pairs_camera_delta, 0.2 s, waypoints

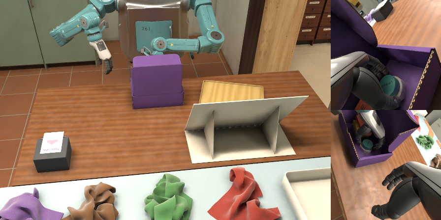R -287 -204 1637, -15 62 77, 58 69 -44, 50, tips 15 14 124, 22 79 125, 4 79 125. L -81 -93 1665, 0 77 64, 36 -59 72, 55, tips 15 -12 124, 21 -82 125, 4 -82 125. Base. Camera 1866, 0 -77 -63

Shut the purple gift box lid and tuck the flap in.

R: position x=+2 y=+6 z=-11 rotation rx=-6.6 ry=+3.5 rz=-0.3 grip=-18 thumb thumb_x=+0 thumb_y=+11 thumb_z=+0 index index_x=+0 index_y=-11 index_z=+0 middle middle_x=+0 middle_y=-11 middle_z=+0 | L: position x=+1 y=-34 z=-25 rotation rx=+0.0 ry=-0.4 rz=-0.3 grip=+1 thumb thumb_x=+0 thumb_y=+0 thumb_z=+0 index index_x=+0 index_y=+0 index_z=+0 middle middle_x=+0 middle_y=+0 middle_z=+0 | base forward=+0 left=+0 turn_left=+0.0
